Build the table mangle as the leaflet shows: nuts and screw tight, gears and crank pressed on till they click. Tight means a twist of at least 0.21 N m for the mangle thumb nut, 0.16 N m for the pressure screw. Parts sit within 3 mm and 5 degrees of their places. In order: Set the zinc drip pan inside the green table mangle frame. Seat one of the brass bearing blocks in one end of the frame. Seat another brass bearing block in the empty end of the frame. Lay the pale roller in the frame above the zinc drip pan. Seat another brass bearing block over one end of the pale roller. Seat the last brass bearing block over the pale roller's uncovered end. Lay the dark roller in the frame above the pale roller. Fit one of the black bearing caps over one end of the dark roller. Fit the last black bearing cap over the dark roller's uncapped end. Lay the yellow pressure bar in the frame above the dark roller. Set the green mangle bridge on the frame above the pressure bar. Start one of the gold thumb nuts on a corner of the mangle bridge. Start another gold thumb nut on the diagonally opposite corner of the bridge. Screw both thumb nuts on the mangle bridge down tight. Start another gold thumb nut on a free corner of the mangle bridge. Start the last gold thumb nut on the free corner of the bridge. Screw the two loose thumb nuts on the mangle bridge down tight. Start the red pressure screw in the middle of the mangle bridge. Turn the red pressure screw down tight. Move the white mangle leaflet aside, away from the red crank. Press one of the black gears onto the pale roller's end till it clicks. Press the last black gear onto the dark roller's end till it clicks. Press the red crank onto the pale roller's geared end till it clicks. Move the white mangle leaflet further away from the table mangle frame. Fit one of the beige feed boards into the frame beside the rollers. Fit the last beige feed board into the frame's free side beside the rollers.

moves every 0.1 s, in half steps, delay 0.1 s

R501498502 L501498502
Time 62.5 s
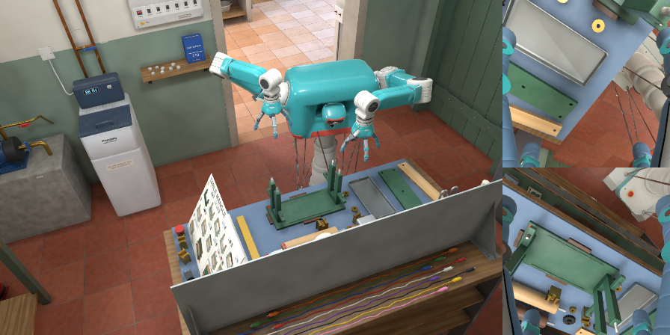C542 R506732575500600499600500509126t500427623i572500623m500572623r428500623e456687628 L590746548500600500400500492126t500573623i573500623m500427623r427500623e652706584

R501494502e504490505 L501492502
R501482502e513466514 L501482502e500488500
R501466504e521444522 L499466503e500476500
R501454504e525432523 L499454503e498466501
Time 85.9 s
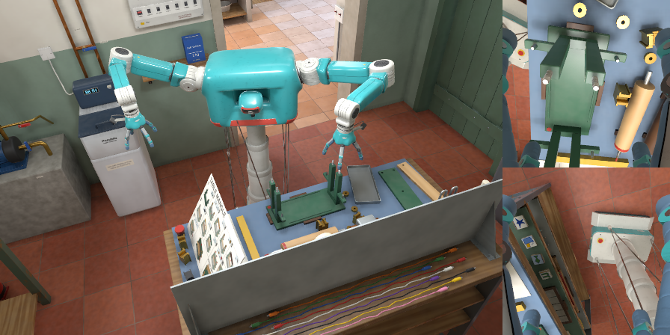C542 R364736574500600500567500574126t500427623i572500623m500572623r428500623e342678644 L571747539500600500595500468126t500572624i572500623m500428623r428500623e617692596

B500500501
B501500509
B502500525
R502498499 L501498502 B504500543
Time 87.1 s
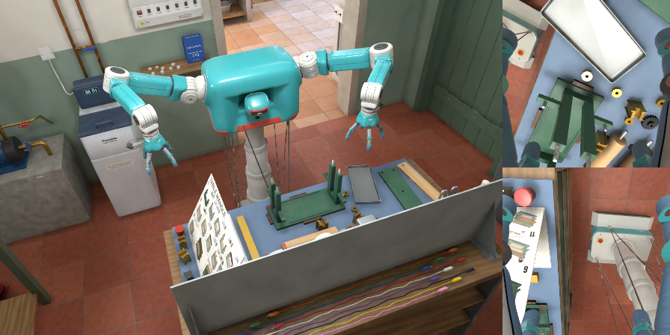C542 R391736536500600501542500591126t500427623i572500623m500572623r428500623e350677597 L599747566500600501600500498126t500572624i572500623m500428623r428500623e625692634

hold
hold
hold
hold
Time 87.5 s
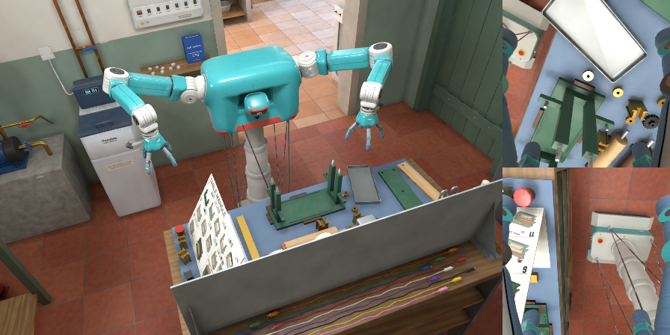C542 R391736537500600500542500591126t500427623i572500623m500572623r428500623e349678597 L599747566500600501600500497126t500572624i572500623m500428623r428500623e625692633

hold
L503522501 B500500500
L506550500
L511578496
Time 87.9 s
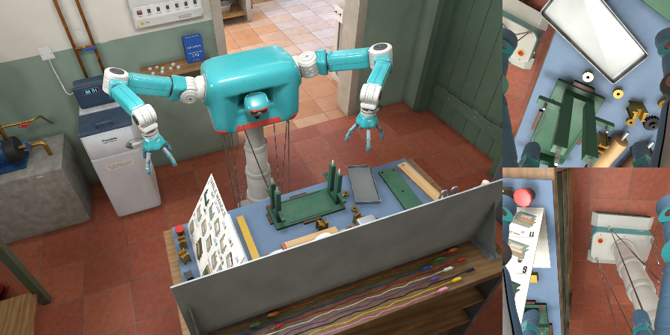C542 R390736537500600500542500591126t500427623i572500623m500572623r428500623e349678597 L599750566500600501600500497126t500572624i572500623m500428623r428500623e625693633

L511594496
L512606498
L512608498498498501500
L514606497
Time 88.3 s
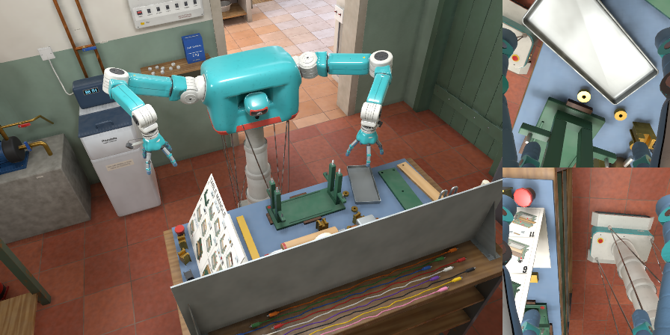C542 R391736537500600500542500591126t500427623i572500623m500572623r428500623e349678597 L601772565500600501600500498126t500572624i572500623m500428623r428500623e626701632

L514598497
L509576497
L506552500
L503526501
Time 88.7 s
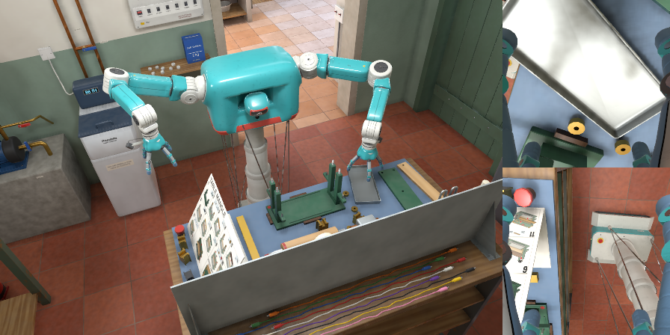C542 R391736537500600500542500591126t500427623i572500623m500572623r428500623e349678597 L604791564499600500600501498126t500572624i572500623m500428623r428500623e625711629

hold
L500498500
hold
L500500500
L499522498499500498500e496504489
L498546494e491518480
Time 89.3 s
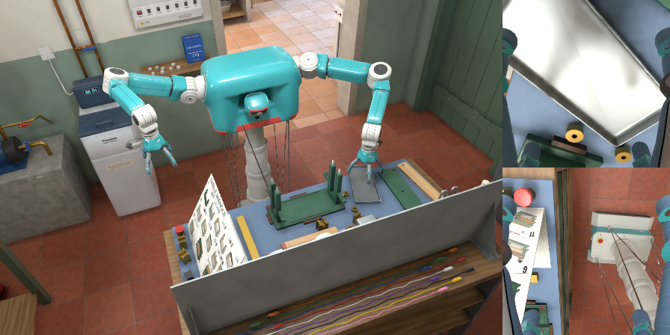C542 R391736537500600500542500591126t500427623i572500623m500572623r428500623e349678597 L604794564500600500600500498126t500572624i572500623m500428623r428500623e625713628

L497556492500502500500e490530482
L496556495e488536485
L497550499
L500540500
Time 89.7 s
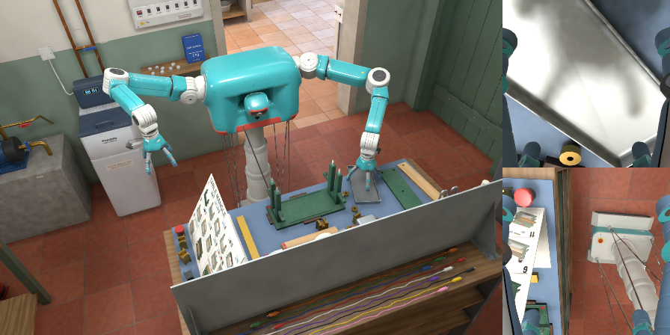C542 R391736537500600500542500591126t500427623i572500623m500572623r428500623e349678597 L604805562500600500600500497126t500572624i572500623m500428623r428500623e623719625

L499522503
hold
L500498500
Lt500497500i495500500m500505500r504500500
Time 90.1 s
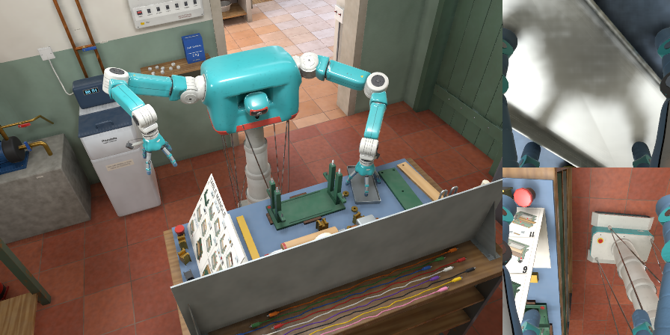C542 R391736537500600500542500591126t500427623i572500623m500572623r428500623e349678597 L603811562500600500600500497126t500572624i572500623m500428623r428500623e622722624

Lt500489500i488500500m500512500r512500500
Lt500489500i488500500m500512500r512500500
Lt500490500i489500500m500511500r511500500
Lt500493500i489500500m500511500r511500500
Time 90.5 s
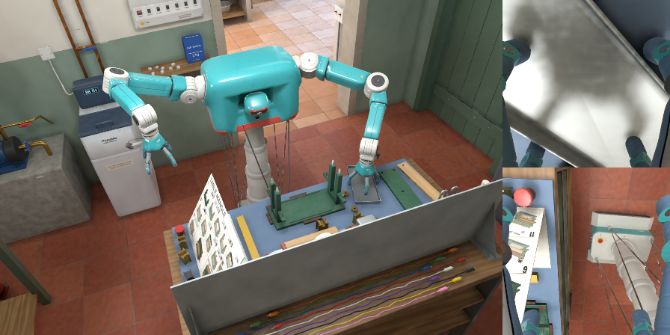C542 R391736537500600500542500591126t500427623i572500623m500572623r428500623e349678597 L603811562500600500600500497109t500562624i560500623m500439623r439500623e621722623

Lt500500499i488500500m500498500r511500500
Lt500506500i489500500r511500500
Lt500506500i489500500r511500500
Li488500500r511500500
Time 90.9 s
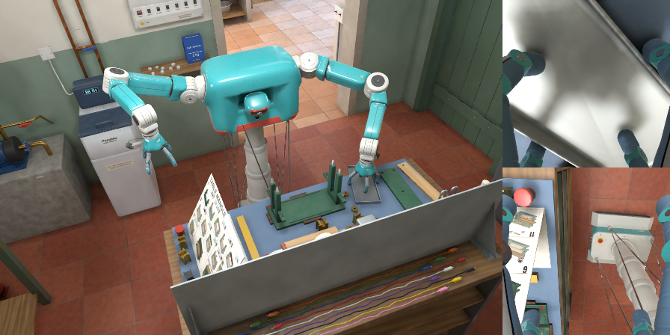C542 R391736537500600500542500591126t500427623i572500623m500572623r428500623e349678597 L603811562500600500600500497112t500564623i548500623m500438623r451500623e621722623

Li488500500r512500500
Li488500500r512500500
Lt500498500i492500500m500501500
Lt500484500i492500498m500512501r508500498
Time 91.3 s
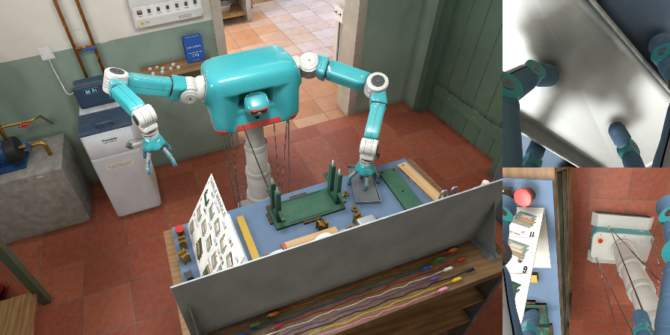C542 R391736537500600500542500591126t500427623i572500623m500572623r428500623e349678597 L603811562500600500600500497116t500567623i535500623m500438623r464500624e621722623

Lt500490500i497500500m500503500r504500500
Lt500485500i497500500m500499500r503500500
Lt500491500i493500498m500511501r507500498
L499496503t500486500i484500494m500524501r516500494
